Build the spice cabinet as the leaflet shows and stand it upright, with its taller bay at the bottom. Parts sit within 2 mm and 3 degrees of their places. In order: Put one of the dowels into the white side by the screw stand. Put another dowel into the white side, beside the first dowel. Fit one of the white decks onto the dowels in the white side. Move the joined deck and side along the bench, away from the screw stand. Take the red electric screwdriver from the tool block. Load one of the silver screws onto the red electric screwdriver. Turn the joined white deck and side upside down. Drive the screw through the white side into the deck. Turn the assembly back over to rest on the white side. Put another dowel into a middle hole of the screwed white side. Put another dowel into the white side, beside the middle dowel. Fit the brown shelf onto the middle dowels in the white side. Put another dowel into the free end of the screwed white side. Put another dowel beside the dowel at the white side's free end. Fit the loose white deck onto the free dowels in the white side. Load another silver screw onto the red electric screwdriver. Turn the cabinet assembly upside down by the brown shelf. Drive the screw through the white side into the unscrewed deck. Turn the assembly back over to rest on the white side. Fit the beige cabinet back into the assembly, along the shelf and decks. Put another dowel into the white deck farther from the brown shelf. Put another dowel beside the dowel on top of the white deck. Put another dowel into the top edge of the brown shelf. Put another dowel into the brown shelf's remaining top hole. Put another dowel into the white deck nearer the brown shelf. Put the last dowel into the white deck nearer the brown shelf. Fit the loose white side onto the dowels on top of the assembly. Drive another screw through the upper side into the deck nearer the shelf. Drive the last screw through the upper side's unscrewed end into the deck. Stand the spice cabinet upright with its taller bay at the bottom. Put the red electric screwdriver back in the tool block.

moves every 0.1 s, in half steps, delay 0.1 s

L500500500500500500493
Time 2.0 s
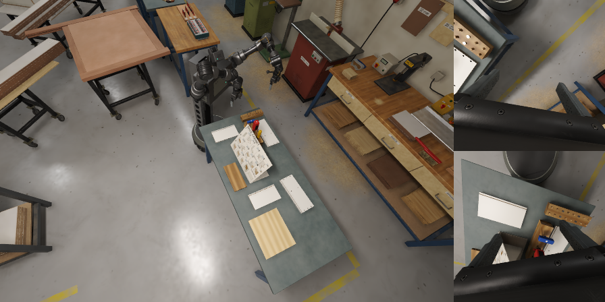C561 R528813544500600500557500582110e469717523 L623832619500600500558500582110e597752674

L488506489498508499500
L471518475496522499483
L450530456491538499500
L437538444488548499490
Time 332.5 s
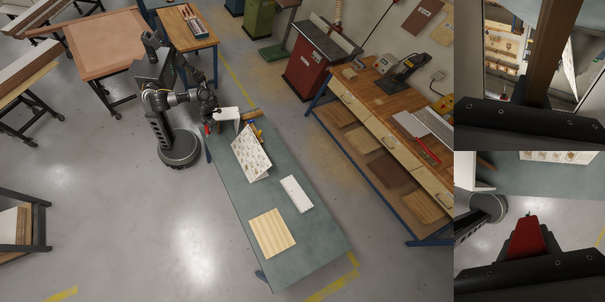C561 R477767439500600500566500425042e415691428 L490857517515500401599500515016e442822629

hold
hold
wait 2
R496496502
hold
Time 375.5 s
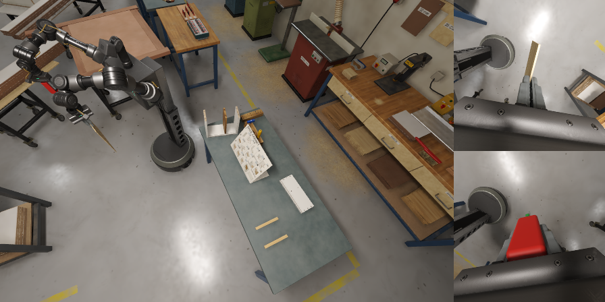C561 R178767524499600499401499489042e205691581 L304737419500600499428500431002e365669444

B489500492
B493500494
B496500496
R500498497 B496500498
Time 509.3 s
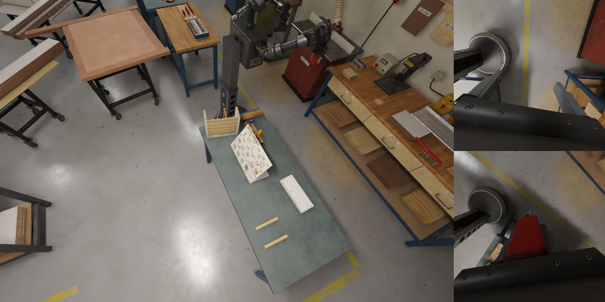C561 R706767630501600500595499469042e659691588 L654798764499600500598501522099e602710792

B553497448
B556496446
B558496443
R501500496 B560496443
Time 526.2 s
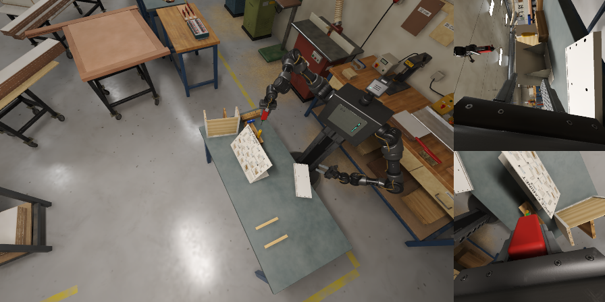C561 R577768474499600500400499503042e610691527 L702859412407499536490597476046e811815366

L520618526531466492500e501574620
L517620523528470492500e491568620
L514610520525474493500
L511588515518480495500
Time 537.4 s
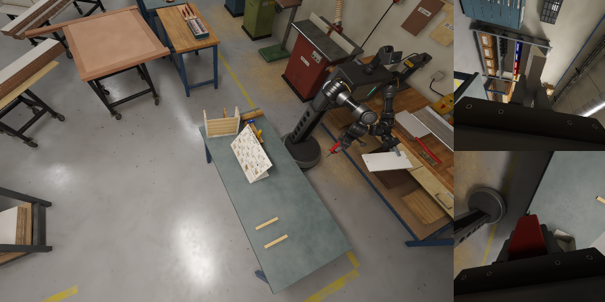C561 R696768409500600499455499411042e662691463 L819790409513501401499400499016e858818511

B460499528
B457499531
B454499533
B451498536
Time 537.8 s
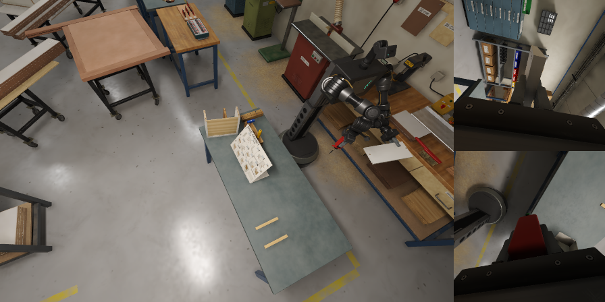C561 R706768422500600499465499406042e666691470 L828790435523501403499400499016e857818537

B447498540
R500496504 B445498541
B442498543
L499494506 B440498546
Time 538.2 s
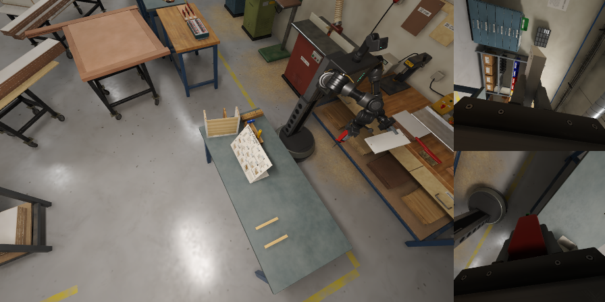C561 R716768437500600499477499403042e671691480 L836790465535501406499400499016e851818570

B437497549
B434497552
B433497553
B430497554
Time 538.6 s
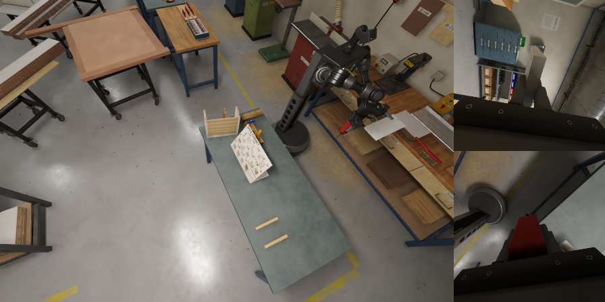C561 R726768457500600499491499400042e674691493 L840790503549501413499400499016e840818609

B428497557
R497496503 B427496558
B425496560
B423496562
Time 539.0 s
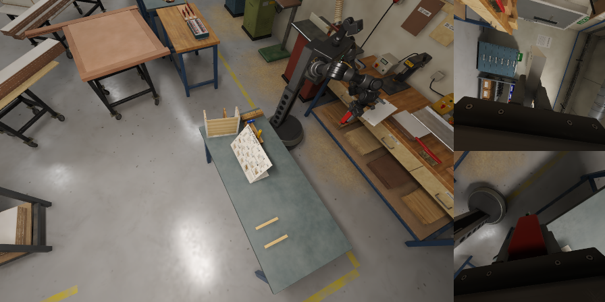C561 R732768477500600499506499400042e676691507 L839790540561501421499400499016e820818650

B422496562
B422495563
B421495564
L497496502 B421495563
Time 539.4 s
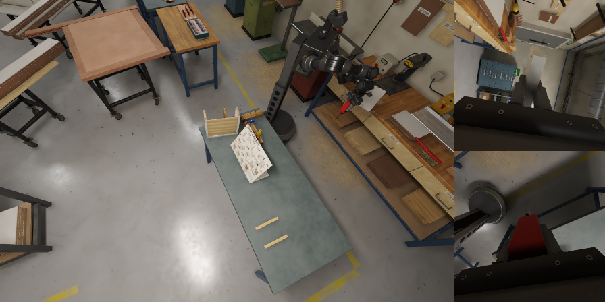C561 R736768504500600499524499403042e676691523 L830790584574501433500400499016e791818689

B420495563
B419495563
B419495563
B420495563
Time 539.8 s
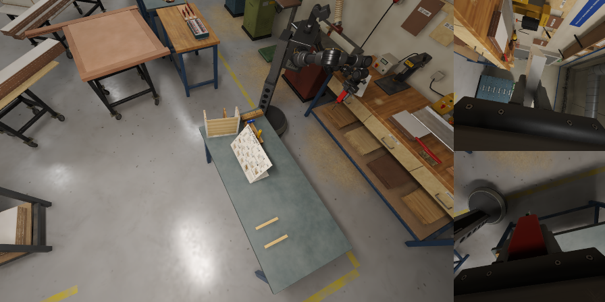C561 R735768531500600499542499409042e672691539 L812790628585501448500400499016e754818724

B421495563
B421495562
B421495561
B423495560
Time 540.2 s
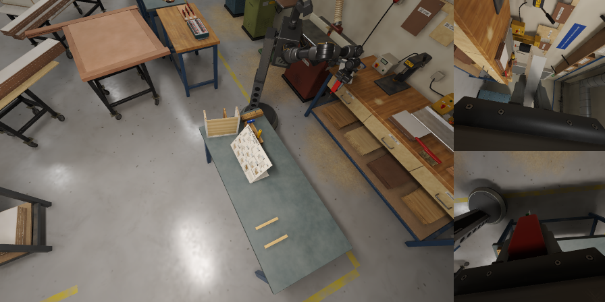C561 R728768561500600499560499420042e666691554 L783790672595501467500400499016e712818750

B424495558
B426496557
B427496555
B428496554
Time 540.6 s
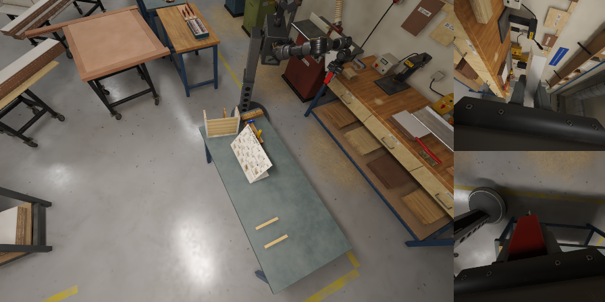C561 R717767585501600499573499431042e658691566 L752790703599501484500400499016e669818768

B429496554
B432497551
B434497549
B436497549
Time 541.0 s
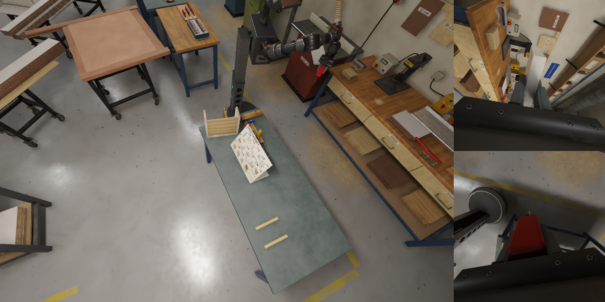C561 R705767601501600500582499442042e648691576 L724790723600501498501400499016e627818777

B438497548
B442498544
B444498541
R499498498 L501496498 B448498540
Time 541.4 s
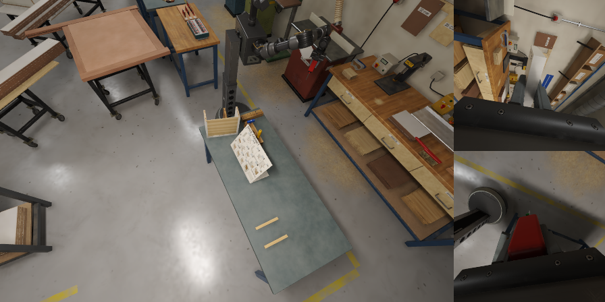C561 R690767618501600500590499456042e638691584 L689790741599501514501400499016e590818780

B451498539
B454499535
B456499532
L499498497 B460499530
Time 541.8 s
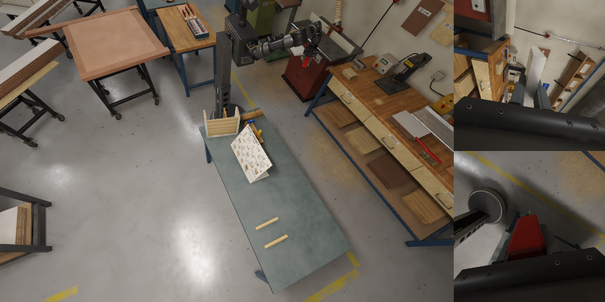C561 R679768627501600500594499465042e630691588 L666790750597501523501400499016e561818778

B464499529
B467499525
R500498500 B470499522
B474500519
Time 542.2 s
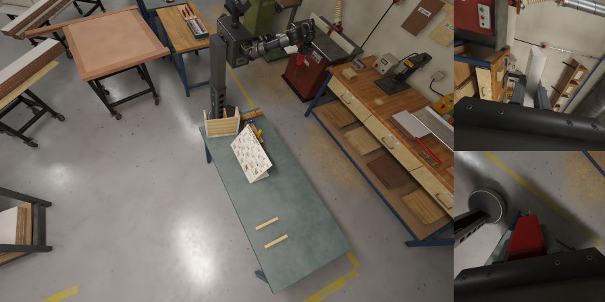C561 R669768634501600500596499473042e624691591 L646790755595501531501400499016e540818775

B478500516
R499498497 L502496496 B482500513
L501498498 B486500512
B490500509
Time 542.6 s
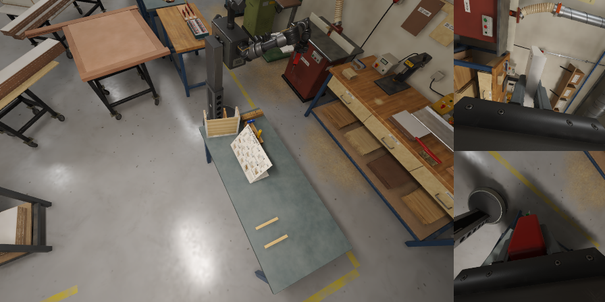C561 R662768637501600500597499477042e619691592 L634789757593501536501400499016e529818772

B494500507
B497500504
B495500498
B489500487
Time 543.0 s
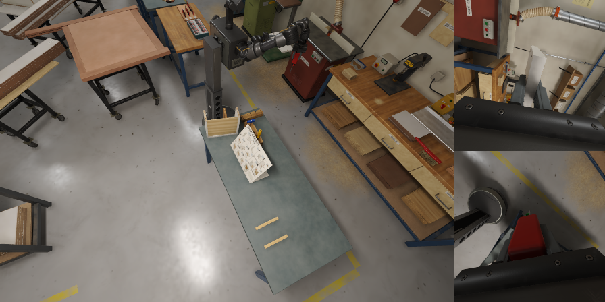C561 R661768638501600500598499478042e618691592 L631790757593501537501400499016e526818771

B480500474
R492494491 L493492492 B472501461
R489492487 L492490489 B464502450
L493490487 B457503441
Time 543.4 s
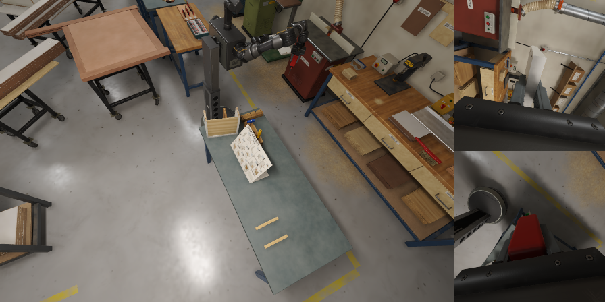C561 R649768618501600500595499469042e602691576 L631790739596501528501400499016e527818763

B450503434
L494494498497502497500 B445504428
R491494501 B441505422
B437505418
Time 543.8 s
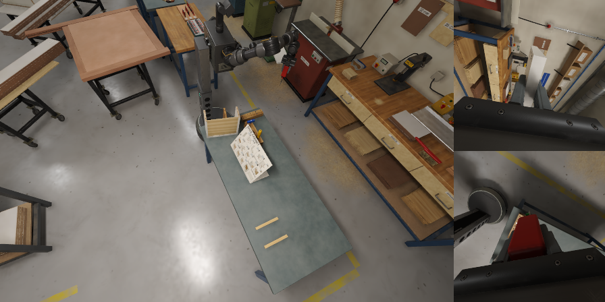C561 R622768583500600500588500453042e562691547 L625790706599501510501400499016e526818746

R492494498 B435505417
B435505417
B435506416
L500498504 B436506418
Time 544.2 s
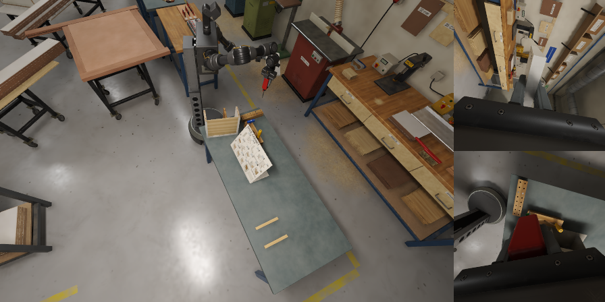C561 R574768544501600500575499433042e507691523 L606790663599500486500400499016e521818725

L498498504 B439505423
B443505430
B448504435
B453504442
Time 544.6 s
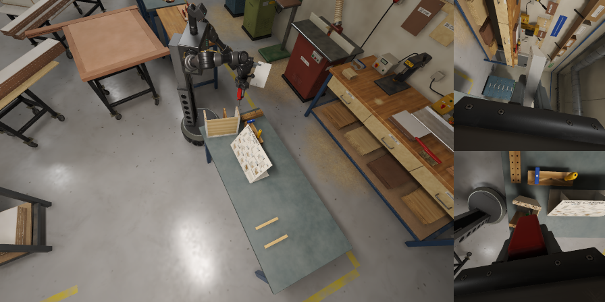C561 R522768520501600500558499418042e455691515 L581790629593500464500400499016e512818709

R505498505 L503500505 B460503451
R505498505 L504500505 B467502460
B475502470
L506500506 B483502479
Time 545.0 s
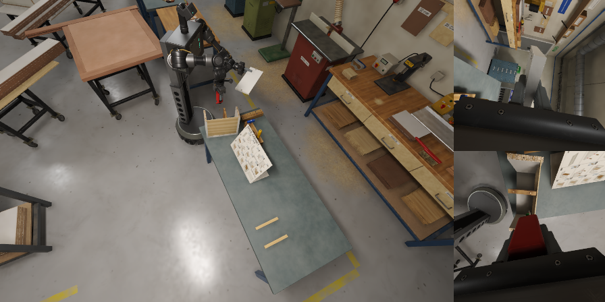C561 R488768511501600500546499411042e423691515 L560789611587500451500400499016e504818701

R506498504 B492501490
R508498503 L506500504 B498501493
B500501487
B500501474
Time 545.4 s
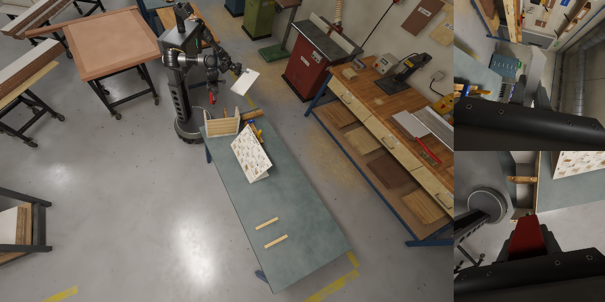C561 R481768511500600499543499410042e419691516 L557790608586501449500400499016e503818700

B500501462
R488496497 L490492496 B500501452
B500501444
R496498500 L496496497 B500501437
